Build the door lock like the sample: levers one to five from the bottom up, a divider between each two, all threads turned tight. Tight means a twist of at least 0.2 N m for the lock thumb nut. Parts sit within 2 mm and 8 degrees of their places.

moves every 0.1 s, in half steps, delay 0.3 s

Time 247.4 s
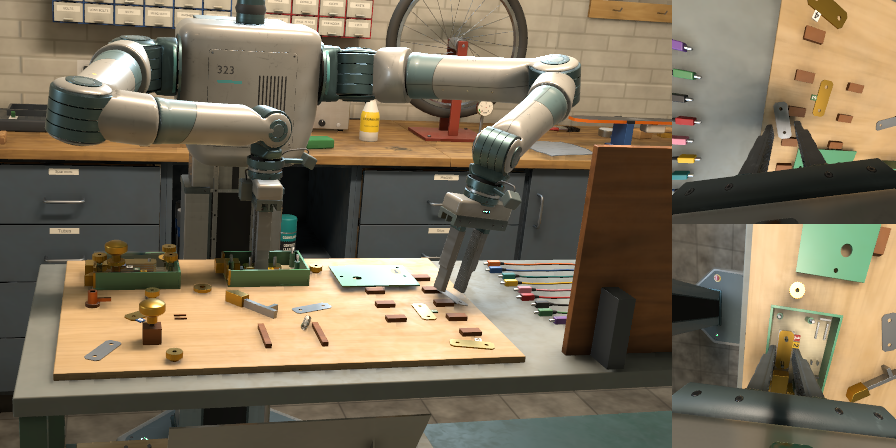C516 R469639658499600500524500403030e395562619 L557639641479598498418482445038e609549715

R474400459500484500500
R460402426500476500508 L497500500500502500477
R442420394500470500500
R430440374500466500500e392466515 L497498500
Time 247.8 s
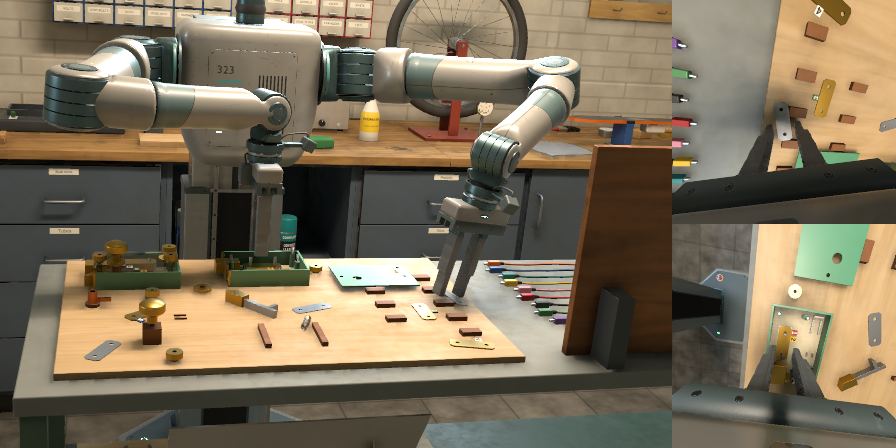C516 R467625654499600500529500404030e392554619 L557640641479598498418482445038e609549714

R425460361500462500500 L497498500500500500500
R423474357500458500500
R421486356500456500500
R421492356499454502500 L499496502
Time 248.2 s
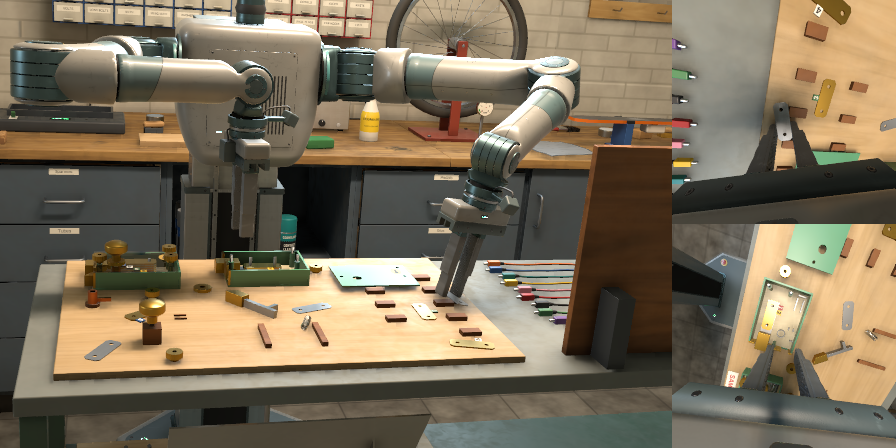C516 R459616637500600500544500410038e376548621 L557640641479598498418482446025e609549714

R421498356497454500500 L499490502
R420498355497454500500 L499484502
R420502355497454500500 L497478503
R420504355497454500500 L497476503
